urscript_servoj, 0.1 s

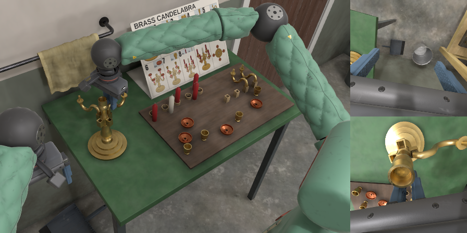R joints 115 12 -102 89 -67 84 -35, 752 149 180, 2 -1 -100, 95 31 2, 11. L joints 158 79 -125 123 117 -110 45, 499 470 301, 0 0 -100, 0 100 0, 110. Torso joints 442. Base. Camera 21 532 1019, 50 -46 -74, -62 -79 7
servoj([2.0075, 0.2107, -1.7880, 1.5548, -1.1737, 1.4641, -0.6115]) # right
rq_move(230) # right
servoj([2.7585, 1.3823, -2.1865, 2.1466, 2.0441, -1.9248, 0.7838]) # left
rq_move(0) # left
set_torso([0.442])
set_base([0.000, 0.000, 0.0000])

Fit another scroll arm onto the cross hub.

servoj([2.0020, 0.2097, -1.7902, 1.5556, -1.1760, 1.4620, -0.6105]) # right
rq_move(255) # right
set_base([0.000, 0.000, 0.0001])
